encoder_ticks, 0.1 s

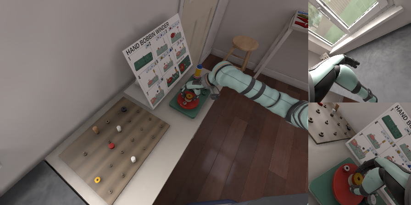R joints -34 27 48 121 70 -82 27, 186 -579 59, -2 0 -100, 85 -53 -1, 32, tips 12 17 104, 20 62 105, 5 62 105. L joints 68 -15 26 106 43 -162 56, 537 159 319, 0 0 -100, -100 0 0, 81, tips 13 10 103, 18 -89 104, 3 -90 105. Torso joints 266. Base. Camera 402 -136 612, -7 -60 -79, -100 8 3
1666,2358,2594,3426,2840,1117,2360,32,12,17,104,20,62,105,5,62,105,2822,1874,2342,3256,2532,206,2690,81,13,10,103,18,-89,104,3,-90,105,266,0,0,2048

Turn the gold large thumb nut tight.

1637,2430,2611,3322,3102,1154,2000,33,12,17,104,20,62,105,5,62,105,2826,1873,2344,3256,2531,204,2690,81,13,10,103,18,-89,104,3,-90,105,265,0,0,2048
